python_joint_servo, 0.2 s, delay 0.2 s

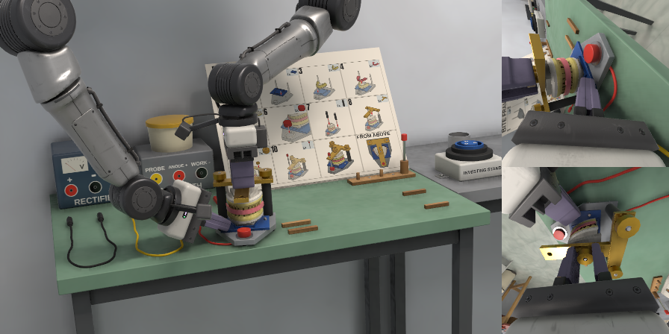R joints 17 6 -127 90 10 -75 -133, -37 4 953, 0 0 -100, 98 -21 0, 24. L joints -23 19 -59 54 -19 34 88, -49 56 882, 18 -86 -48, -11 46 -88, 0. Torso joints 746. Base. Camera -1326 369 1337, 93 -27 -26, -30 -95 -6
right.servo_j([0.297, 0.110, -2.215, 1.572, 0.179, -1.314, -2.330])
right.gripper.move(0.024)
left.servo_j([-0.410, 0.334, -1.024, 0.947, -0.328, 0.586, 1.539])
left.gripper.move(0.000)
torso.move(0.746)
base.move(0.000, 0.000, 0.000)

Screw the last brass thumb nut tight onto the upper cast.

right.servo_j([0.209, 0.169, -2.085, 1.574, 0.105, -1.332, -2.056])
right.gripper.move(0.015)
left.servo_j([-0.407, 0.329, -1.024, 0.936, -0.329, 0.579, 1.539])
